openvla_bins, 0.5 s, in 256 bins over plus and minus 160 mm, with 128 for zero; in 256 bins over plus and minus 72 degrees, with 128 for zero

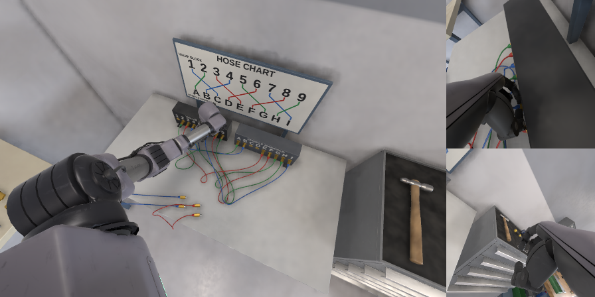R 371 462 434, 49 31 82, 64 -76 -10, 12, tips 16 27 109, 23 66 110, 5 44 74, -11 40 66, -27 37 59. L -75 -62 998, 41 47 78, 91 -15 -39, 0, tips 13 -38 107, 22 -56 109, 5 -45 63, -12 -43 56, -28 -40 51. Base. Head 59 62. Camera 895, 0 -47 -88

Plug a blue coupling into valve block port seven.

128 128 128 128 128 128 33 128 128 128 128 128 128 128 128 128 128 128 128 128 128 128 133 119 130 128 128 128 0 127 128 129 128 128 128 128 128 128 128 128 128 128 128 128 128 128 128 128 128
